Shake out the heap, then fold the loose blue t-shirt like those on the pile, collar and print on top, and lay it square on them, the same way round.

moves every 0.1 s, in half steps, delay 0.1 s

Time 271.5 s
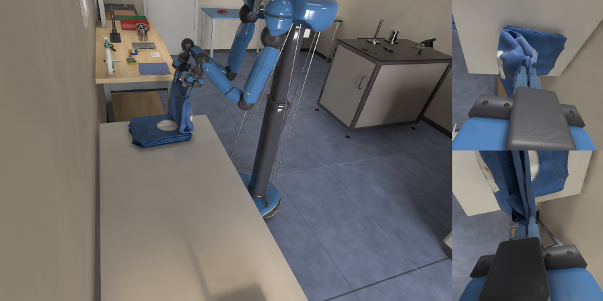C536 R441688672472595490414470459008e524675694 L464688624468595498414470458008e546675600

R476508488502500495500 L475506486500500494500
R471510486 L470510484500500494500
R465512484501500497500 L465514484500500494500
R463514483502500495500 L462516481500500494500
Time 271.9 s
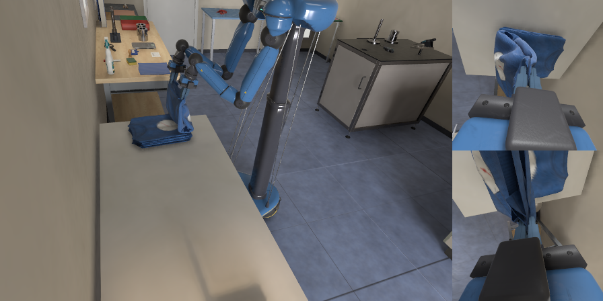C536 R435690669474596491413473459008e518673692 L457690621472596497413474458008e541673601

R463516483 L462518481500500494500
R460520482501500497500 L459520480500500494500
R460524482 L459522480
R458528481 L458526481499500498500
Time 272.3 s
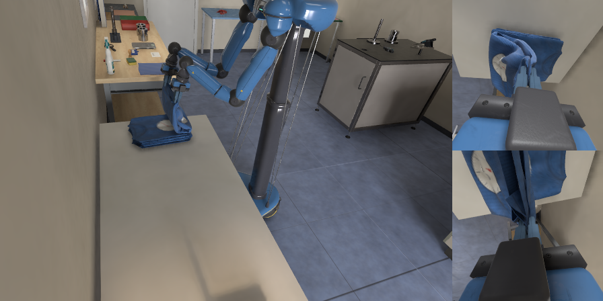C536 R426695665478597492412476459008e510671689 L448695616477597497412478458008e533671601

R456532481 L455532480
R456536481499500503500 L455536480498500501500
R455538480 L455540480
R458540481499500503500 L456540481499500503500
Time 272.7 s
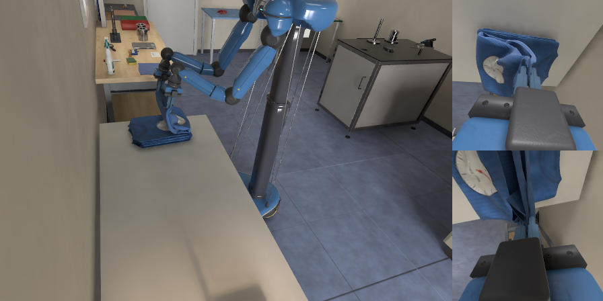C536 R416703661477597492412476459008e504668687 L438703612478597496412478459008e527669600

R458540482498500505500 L458540481498500505500
R461542484499500507500 L460542482499500507500
R463542483499500507500 L463544483499500507500
R463544483499500507500 L465544482499500507500
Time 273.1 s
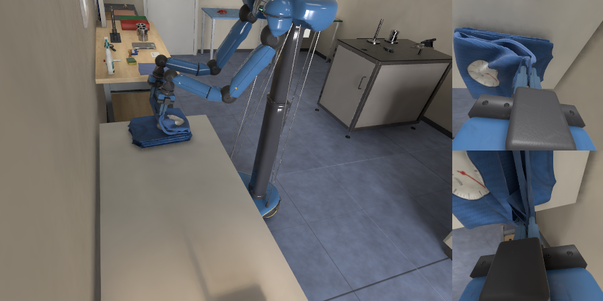C536 R406713657474596491413473459008e499665685 L429712608475597495412475459008e522666599

R465546484499500507500 L465544484499500509500
R469542487497500508500 L469544487501500508500
R474538489497500508500 L474540489500500506500
R477532492499500507500 L479532491499500507500
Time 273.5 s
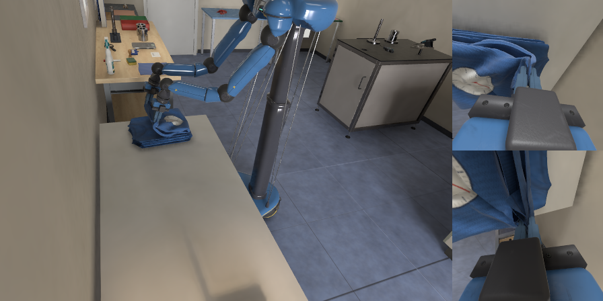C536 R399722653469595489414468460008e494661683 L421722604470595495414471459008e519664598

R484526492498500505500 L484526492499500509500
R489518494498500505500 L489518494499500509500
R492512497499500507500 L492512497499500507500
R497506499 L497506499
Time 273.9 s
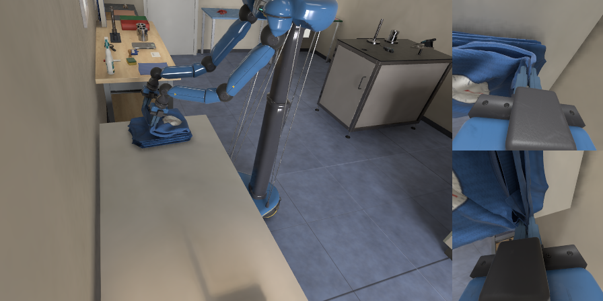C536 R395728652466593488416463461008e491659682 L417728603465593494415465459008e517664598

R500502500
L500500500
hold
hold
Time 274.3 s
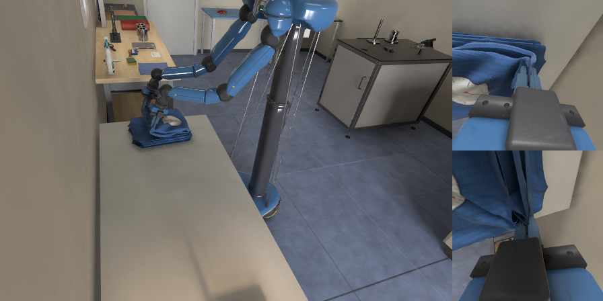C536 R395729652464592487416462461008e491659682 L417729603464593494416465460008e517664598

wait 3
R500498500 L500498500
hold
Re503510501 Le502508499
hold
Re503518503 L502498499e504518498
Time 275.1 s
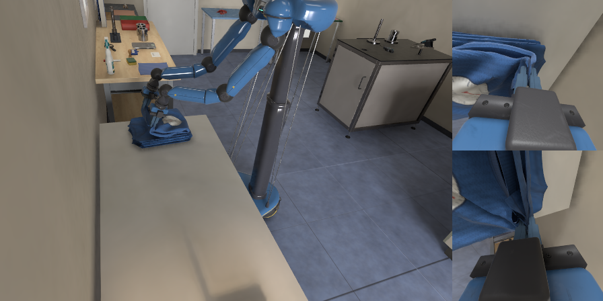C536 R395729652464593487416462461008e491660682 L417729603464593494416464460008e517664598

Re503522503 Le504522498
Re505526502 Le502524499
R500496500e503526503 Le502524499
Re503528501 Le502528499
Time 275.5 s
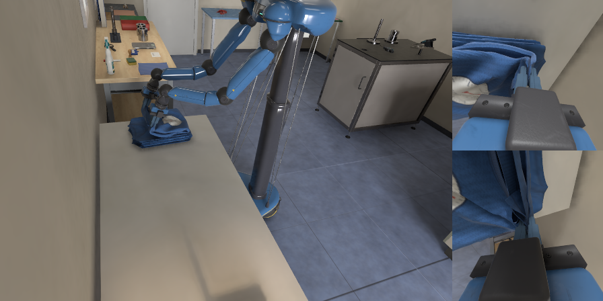C536 R395728652464592487416462461008e492664682 L417728603464593494416464460008e518668598

Re503530501 L500498500e500530500
Re501532502 Le500532500
Re501534502 Le500534500
Re500536500 Le498536501
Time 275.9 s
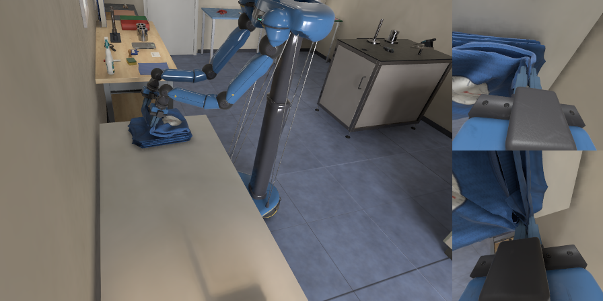C536 R395728652464592487416462461008e492671683 L417728603464593494416464460008e518675598

Re498538501 Le497536499
Re498538501 Le496538500
Re496538500 Le496538500
Re496538500 Le494538500
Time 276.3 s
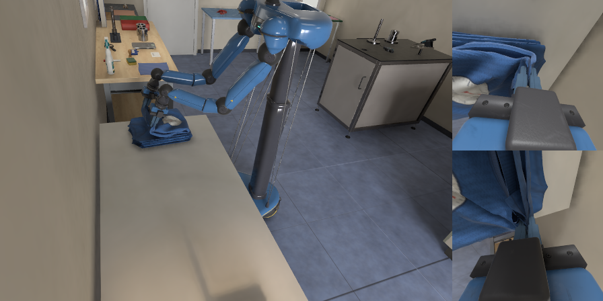C536 R395728652464592487416462461008e492680683 L417728603464593494416464460008e517683598

Re496538500 Le494536500
Re493536499 Le492536501
Re493536499 Le492536501
Re493536499 Le489534500
